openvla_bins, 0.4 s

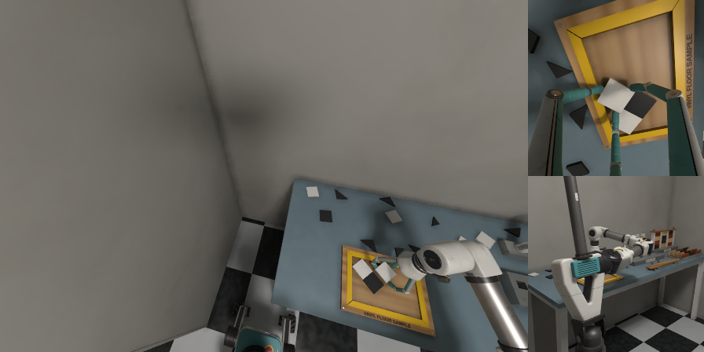R 473 371 740, 1 55 84, -85 44 -28, 58, tips 0 -34 199, 32 18 199, -32 17 199. Base. Camera 863, -1 -56 -83

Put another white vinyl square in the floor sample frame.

128 130 127 127 127 126 63 128 128 128 128 128 128 128 128 128 128 128 128
